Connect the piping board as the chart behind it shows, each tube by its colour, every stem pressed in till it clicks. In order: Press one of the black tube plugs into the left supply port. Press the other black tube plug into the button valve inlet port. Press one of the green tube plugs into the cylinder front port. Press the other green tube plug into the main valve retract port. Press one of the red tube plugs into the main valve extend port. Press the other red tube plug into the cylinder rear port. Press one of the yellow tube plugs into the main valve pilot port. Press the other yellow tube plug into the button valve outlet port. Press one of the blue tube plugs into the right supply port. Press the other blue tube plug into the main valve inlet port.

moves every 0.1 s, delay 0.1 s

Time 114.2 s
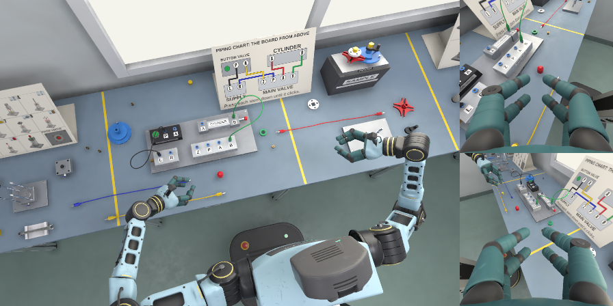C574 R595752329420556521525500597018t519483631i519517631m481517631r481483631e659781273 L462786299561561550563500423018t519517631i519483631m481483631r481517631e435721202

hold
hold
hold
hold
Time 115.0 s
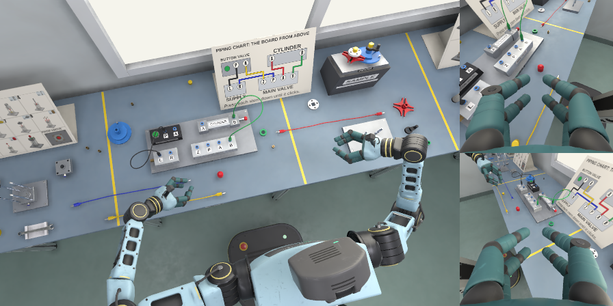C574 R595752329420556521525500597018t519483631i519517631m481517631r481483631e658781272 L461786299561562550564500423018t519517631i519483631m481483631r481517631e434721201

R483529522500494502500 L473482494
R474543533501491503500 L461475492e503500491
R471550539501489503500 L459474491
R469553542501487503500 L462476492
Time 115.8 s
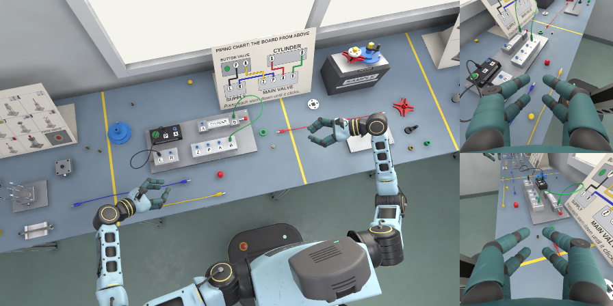C574 R578782352413549498499501600018t519483631i519517631m481517631r481483631e642784286 L441773295561562550564500423018t519517631i519483631m481483631r481517631e435721198

R476541532501490502500
R479537528501492502500
R481535524501493501500
R483535519501494501500
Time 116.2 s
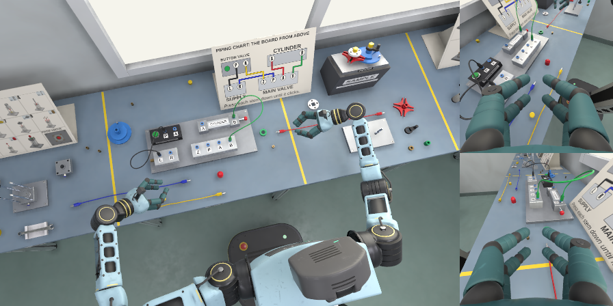C574 R570795362412546488487501599018t519483631i519517631m481517631r481483631e633781295 L441773295561562550564500423018t519517631i519483631m481483631r481517631e435721198

R485535514501495501500
R487535508
R490533503
R494523501
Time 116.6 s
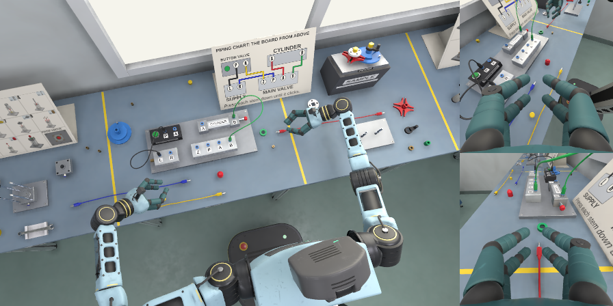C574 R564807368412544482480500598018t519483631i519517631m481517631r481483631e622776302 L441773295561562550564500423018t519517631i519483631m481483631r481517631e435721198

hold
hold
hold
hold
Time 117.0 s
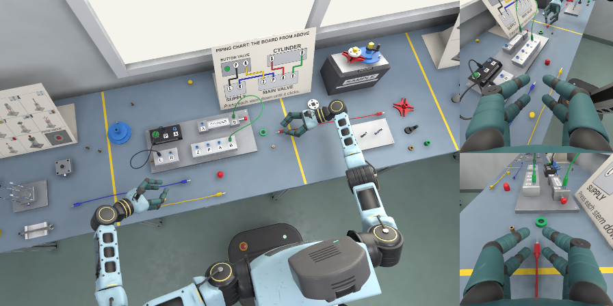C574 R562813369412545482480500598018t519483631i519517631m481517631r481483631e620775303 L441773295561562550564500423018t519517631i519483631m481483631r481517631e435721198

hold
R501505499500501499500
R501510500
R501514500500501500500
R501513500500501500500
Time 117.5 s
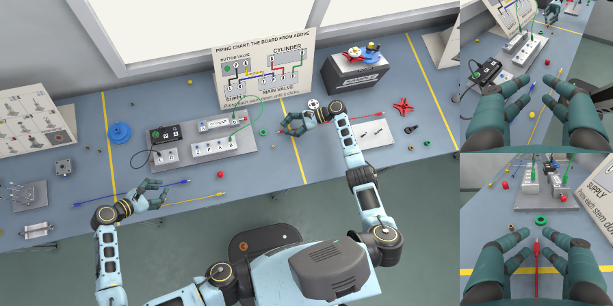C574 R563815369413546483481500598018t519483631i519517631m481517631r481483631e619775303 L441773295561562550564500423018t519517631i519483631m481483631r481517631e435721198

R501509499
hold
hold
Rt500504500i500495500m500495500r500506500
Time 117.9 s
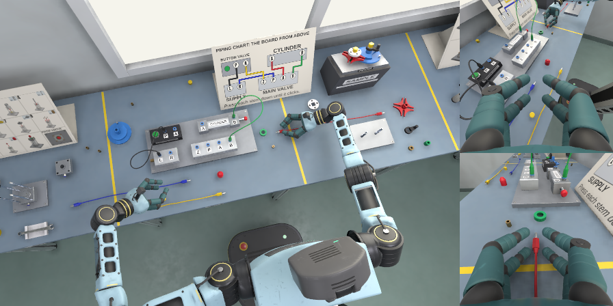C574 R563818369413546484482500598018t519483631i519517631m481517631r481483631e618774304 L441773295561562550563500423018t519517631i519483631m481483631r481517631e435721198

Rm500495500
Rt500504500i500495500
Rt500504500i500495500m500495500r500507499
Rt500504500i500495500m500495500r500507499
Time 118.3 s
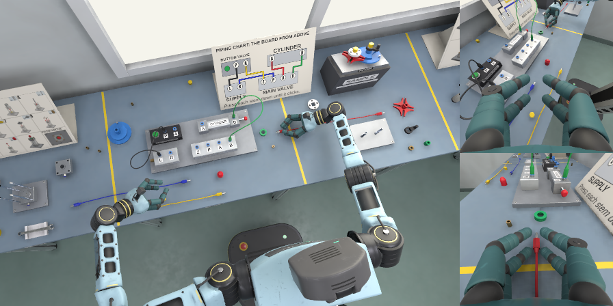C574 R563818369413546484482500598009t519487631i519512631m481513631r481485632e618774304 L441773295561562550563500423018t519517631i519483631m481483631r481517631e435721198

Rt500504500i500495500m500495500r500507499
Rt500504500i500495500m500495500r500507499
Rt500504500i500496500m500495500r500505499
Rt500504500m500500499r500502499
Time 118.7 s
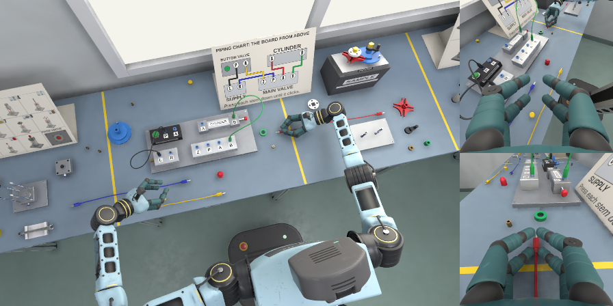C574 R563818369413546484482500598000t519492631i519506631m481509632r481489632e618773304 L441773295561562550563500423018t519517631i519483631m481483631r481517631e435721198

Rt500502499i500495498m500495498r500507497
Ri500494497m500494497r500508497
hold
Rt500503499m500494498
